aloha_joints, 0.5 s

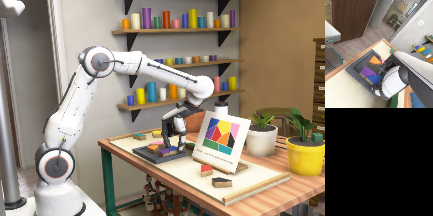R joints 10 21 91 3 102 -150, 561 28 54, -3 1 -100, -17 99 1, 25, tips 21 35 176, 22 97 178, 9 64 89, -14 61 80, -31 59 73. Torso joints 385. Base. Camera -204 -1054 483, 54 82 -20, 83 -56 -4
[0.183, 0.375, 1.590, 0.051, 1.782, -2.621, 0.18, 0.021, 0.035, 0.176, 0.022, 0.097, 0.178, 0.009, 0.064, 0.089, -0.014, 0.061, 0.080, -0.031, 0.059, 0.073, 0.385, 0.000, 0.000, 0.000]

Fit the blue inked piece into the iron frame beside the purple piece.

[0.185, 0.380, 1.589, 0.053, 1.777, -2.624, 0.07, 0.022, 0.041, 0.175, 0.023, 0.090, 0.177, 0.010, 0.064, 0.088, -0.014, 0.061, 0.079, -0.030, 0.059, 0.074, 0.385, 0.000, 0.000, 0.000]
